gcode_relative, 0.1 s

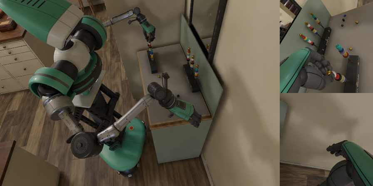R 578 -172 1158, 0 0 -100, 100 0 0, 96, tips 15 -12 123, 21 106 124, 4 106 125, -13 107 122, -28 104 102. L 268 523 1043, -1 -1 -100, -86 51 0, 5, tips 22 -38 124, 24 -60 126, 5 -57 124, -10 -40 62, -21 -40 56. Base. Camera 580 -575 1865, -25 57 -78, 96 23 -14

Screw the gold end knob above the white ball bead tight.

T2 G91 G1 X0.0 Y0.0 Z0.0 A-0.1 B-0.2 C-11.5 S0.0
T2 M100 (thumb) -1.2 0.4 0.9
T2 M100 (middle) -0.4 -1.1 0.6
T2 M100 (ring) 0.1 0.0 -1.6
